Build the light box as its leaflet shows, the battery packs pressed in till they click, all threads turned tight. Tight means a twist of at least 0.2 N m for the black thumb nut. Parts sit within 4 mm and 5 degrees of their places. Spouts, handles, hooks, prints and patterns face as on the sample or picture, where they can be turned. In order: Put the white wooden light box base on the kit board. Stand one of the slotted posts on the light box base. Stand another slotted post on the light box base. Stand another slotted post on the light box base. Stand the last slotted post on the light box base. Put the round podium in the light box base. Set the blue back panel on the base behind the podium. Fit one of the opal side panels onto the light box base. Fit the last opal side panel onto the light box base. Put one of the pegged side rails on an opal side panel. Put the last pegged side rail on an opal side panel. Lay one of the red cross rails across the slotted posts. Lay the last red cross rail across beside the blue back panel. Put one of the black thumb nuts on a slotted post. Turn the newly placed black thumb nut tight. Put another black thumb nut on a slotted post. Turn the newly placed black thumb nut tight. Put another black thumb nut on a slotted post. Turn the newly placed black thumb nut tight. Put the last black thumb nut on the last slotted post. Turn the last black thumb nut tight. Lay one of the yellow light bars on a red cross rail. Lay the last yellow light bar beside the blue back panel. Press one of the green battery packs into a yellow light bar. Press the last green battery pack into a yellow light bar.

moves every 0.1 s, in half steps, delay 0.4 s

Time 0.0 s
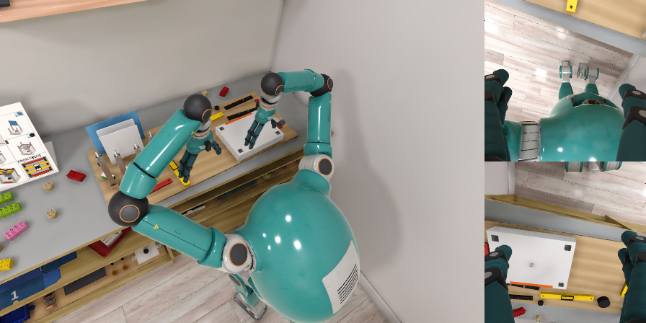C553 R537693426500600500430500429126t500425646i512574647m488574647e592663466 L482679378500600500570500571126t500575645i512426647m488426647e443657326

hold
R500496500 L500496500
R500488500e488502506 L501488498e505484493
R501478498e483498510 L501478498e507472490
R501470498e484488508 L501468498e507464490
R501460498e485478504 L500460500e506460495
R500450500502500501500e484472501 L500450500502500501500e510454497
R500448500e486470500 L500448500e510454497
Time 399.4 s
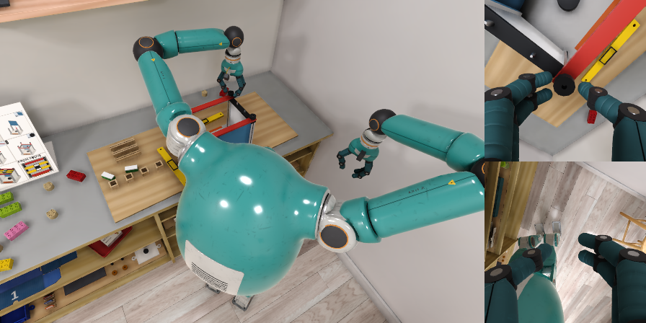C553 R610686383501600502585500447031t500475645i512523647m488523647e630599316 L505685480500600500403500523030t500524645i512477647m488477647e436629450

Lt500496500i500504500m500505500
L500500500500504500500t500495500i500505500
L498500499500506500500m500506500
L498500499500510500500t500495500i500505500m500505500
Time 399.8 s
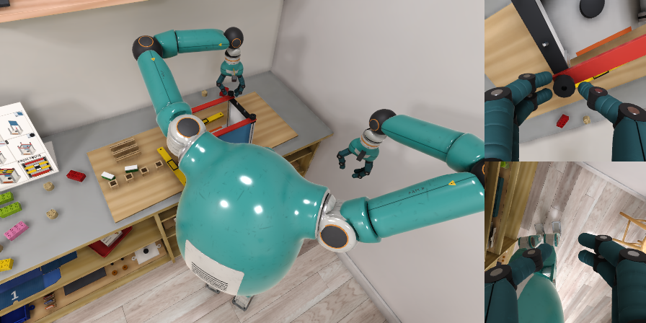C553 R610686383501600502585500447031t500475645i512523647m488523647e631599316 L505685480500600500400500491030t500524645i512477647m488477647e436628450

L498500499500520500500t500497499i500502499m500503499
L499500502500556500500t500492497i500506498m500506498
L499500502500592500500t500487495i500510496m500510496
L499500502500608500500t500486494i500512496m500512495
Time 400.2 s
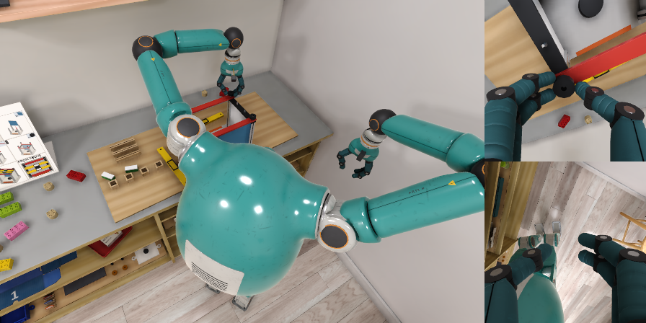C553 R610686383501600502585500447031t500475645i512523647m488523647e631599316 L504685480500600500400500494021t500520645i512481647m488482647e436628450

L502500501500612500500t500485494i500513496m500513495e500500500
L502500501500614500500i500514495m500513495
L502500501500614500500m500513495
L502500501498614499500
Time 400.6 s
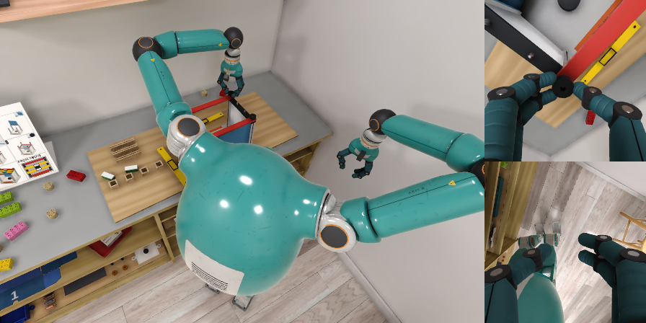C553 R610686383501600502585500447031t500475645i512523647m488523647e631599316 L504685480500600500409500541016t500516644i512482646m488483646e436629450

L500500500500614500500
L500500500501612498500
L500500500501612498500
L500500500500614500500t500484493m500514495e502500501
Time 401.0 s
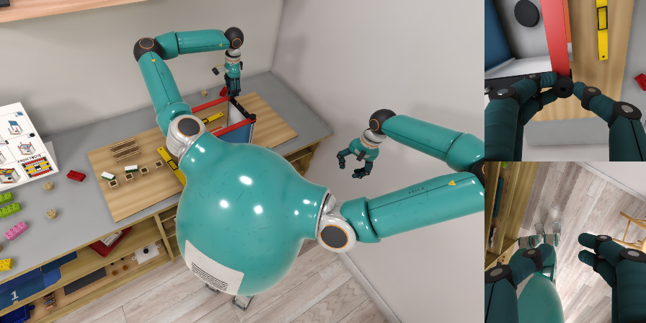C553 R610686383501600502585500447031t500475645i512523647m488523647e630599316 L505686480500600500469500595015t500516644i512483646m488484646e436630451

L500500500500614500500i500514495
L500500500501612498500
L500500500501612498500
L500500500500614500500
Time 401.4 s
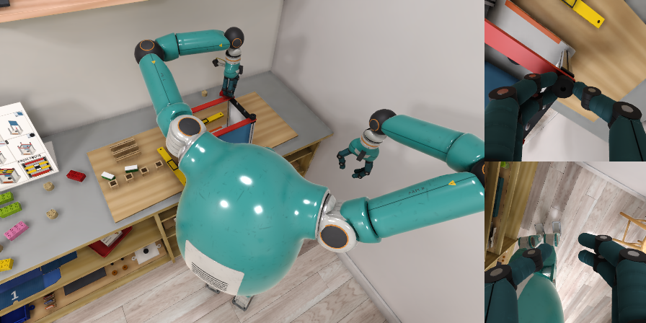C553 R610686383501600502585500447031t500475645i512523647m488523647e630599316 L505686480500600499549500587015t500516644i512483646m488484646e436632451

L500500500500614500500
L500500500501614498500e498502499
L498500499501612498500
L498500499501612498500
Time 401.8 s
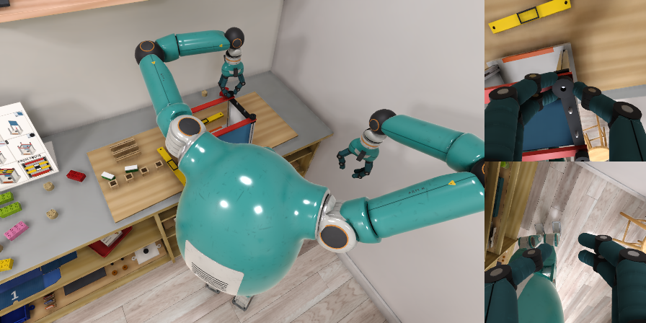C553 R610686383501600502585501447031t500475645i512523647m488523647e630599316 L505686480500600499594500533015t500516644i512484646m488484646e436633452

L500500500500614500500
L500500500500614500500
L499500502501614498500e498502499
L498500501501614498500
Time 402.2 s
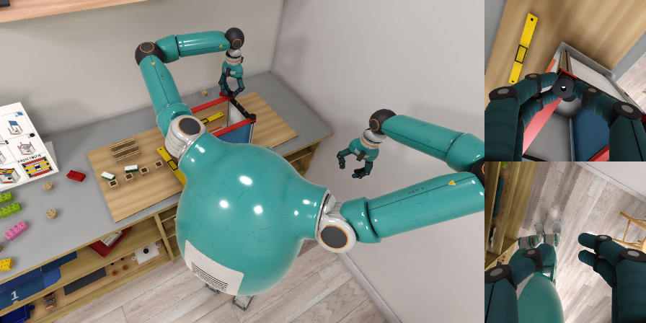C553 R610686383501600502585501447031t500475645i512523647m488523647e630599316 L505686479500600500582500443015t500517645i512484646m488485646e436634452

L498500501501614498500
L499500502498612499500
L499500502498612499500
L499500502500614500500e499504502
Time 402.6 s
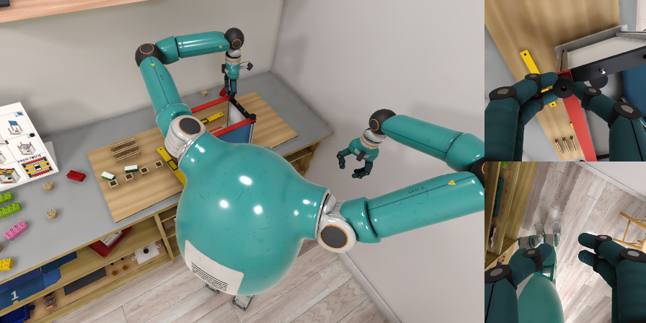C553 R610686383501600502585500447031t500475645i512523647m488523647e630599316 L505686479500600500524500403015t500517645i512484646m488485646e436636452

L499500502501606498500
L500500500500566500500
L500500500500526500500
hold
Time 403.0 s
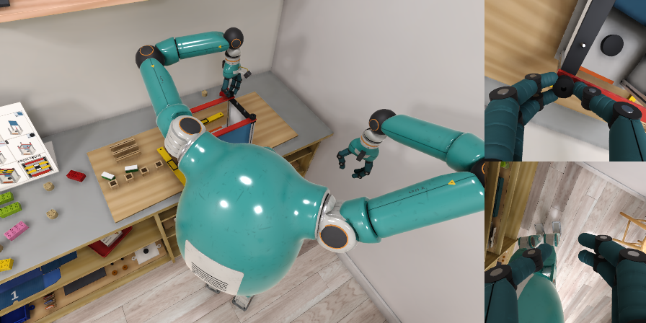C553 R610686383501600502585500447031t500475645i512523647m488523647e630599316 L504686479500600499444499417015t500517645i512484646m488485646e436638452

hold
L500500500500496500500t500487495i500510497m500510497
L500500500500490500500t500496498i500503499m500503499
L500498500500472500500t500501500i500499500m500499500
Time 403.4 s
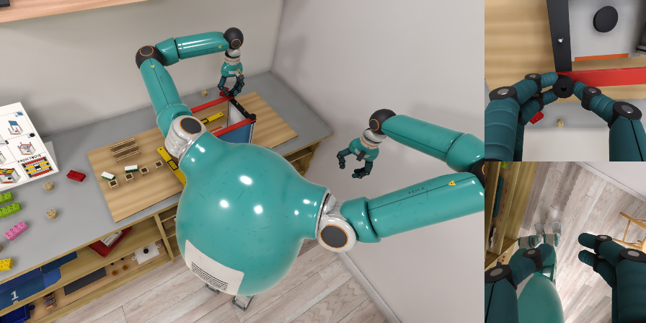C553 R610686383501600502585500447031t500475645i512523647m488523647e631599315 L504686479500600500411500455015t500517645i512484646m488485646e436638453

L501496498500450500500t500502500i500498500m500498500
L501494498500422500500t500503500i500497500m500497500e502490499
L502490499500396500500t500504500i500496500m500496500
L502490501500384500500t500505500i500495500m500495500
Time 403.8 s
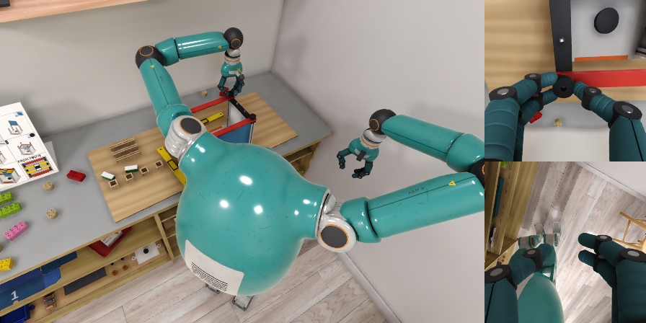C553 R610686383501600502585500447031t500475645i512523647m488523647e631599316 L504686479500600500413500450017t500517645i512483646m488484646e436638452

L502492501498382499500i500497500
L502494501498382499500i500498500e504488499
L502498501499380502500
L502500501499380502500
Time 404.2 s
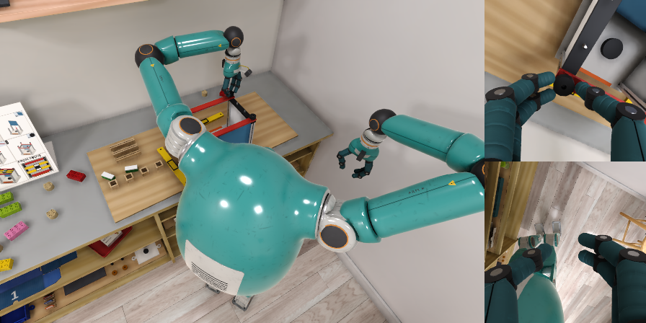C553 R610686383501600502585500447031t500475645i512523647m488523647e631599315 L505684479500600500459500409024t500521645i512479646m488480647e436636452

L502500501500380500500
L500500500500382500500e499488496
L500500500499382502500
L501500502500380500500
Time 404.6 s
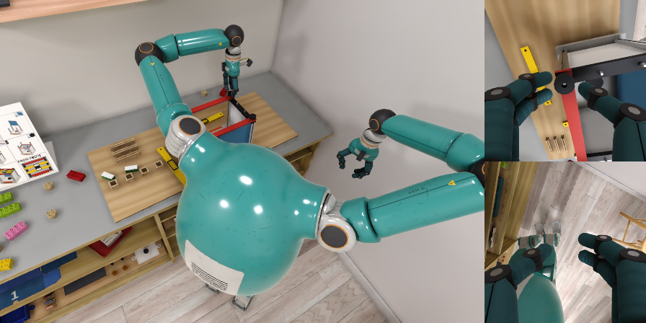C553 R610686383501600502585500447031t500475645i512523647m488523647e631599316 L505683479500600500544500410030t500524645i512477646m488477647e436635452

L499502502500380500500
L499500502500382500500
L499500502499382502500
L499500502499380502500e502488499
